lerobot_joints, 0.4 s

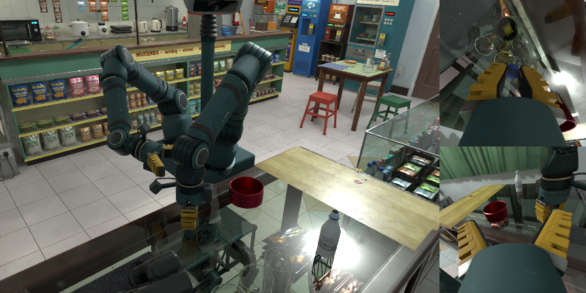R joints -25 53 18 96 78 53 45, 392 324 118, -40 91 -9, 92 40 0, 87. L joints 44 16 18 102 -27 56 122, 449 462 27, 0 0 -100, -70 -72 0, 16. Torso joints 161. Camera 862 1005 575, -61 -66 -44, -74 67 4
{"right_j1.pos": -25.5, "right_j2.pos": 53.5, "right_j3.pos": 17.6, "right_j4.pos": 96.1, "right_j5.pos": 77.5, "right_j6.pos": 53.1, "right_j7.pos": 45.5, "right_grip.pos": 100, "left_j1.pos": 44.3, "left_j2.pos": 15.7, "left_j3.pos": 17.8, "left_j4.pos": 102.4, "left_j5.pos": -27.4, "left_j6.pos": 56.0, "left_j7.pos": 122.4, "left_grip.pos": 19, "t1.pos": 160.7}

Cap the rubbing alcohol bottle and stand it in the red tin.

{"right_j1.pos": -25.5, "right_j2.pos": 53.5, "right_j3.pos": 17.6, "right_j4.pos": 96.0, "right_j5.pos": 77.5, "right_j6.pos": 53.2, "right_j7.pos": 45.5, "right_grip.pos": 100, "left_j1.pos": 47.7, "left_j2.pos": 9.8, "left_j3.pos": 14.3, "left_j4.pos": 96.7, "left_j5.pos": -21.4, "left_j6.pos": 63.9, "left_j7.pos": 124.4, "left_grip.pos": 8, "t1.pos": 160.8}
